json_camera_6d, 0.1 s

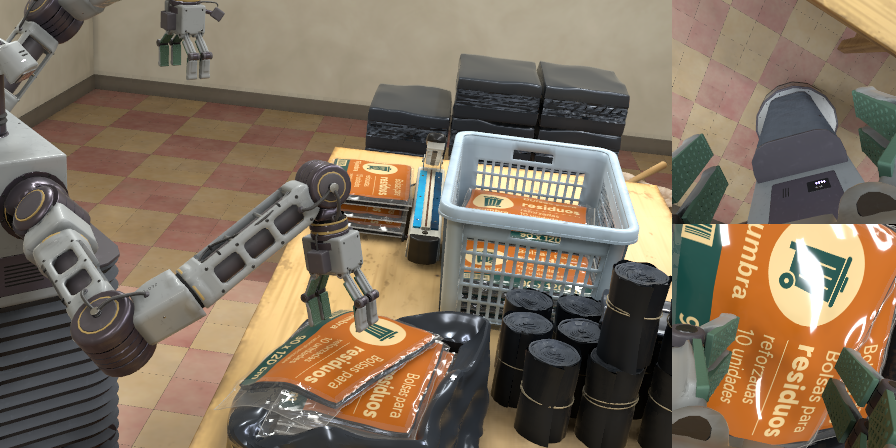R 11 157 1578, 14 96 25, 80 4 -60, 85. L -326 -325 2024, -8 92 38, 60 35 -72, 112. Camera 1713, 8 -92 -38
{"right": {"position": [0.011, 0.157, 1.578], "rotation": [0.587, -0.282, 0.759, 0.797, 0.037, -0.603], "gripper": 0.085}, "left": {"position": [-0.326, -0.325, 2.024], "rotation": [0.796, -0.166, 0.582, 0.599, 0.349, -0.721], "gripper": 0.112}}

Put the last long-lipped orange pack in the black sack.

{"right": {"position": [0.013, 0.177, 1.581], "rotation": [0.642, -0.249, 0.725, 0.764, 0.140, -0.629], "gripper": 0.085}, "left": {"position": [-0.326, -0.325, 2.024], "rotation": [0.796, -0.167, 0.581, 0.599, 0.348, -0.721], "gripper": 0.112}}
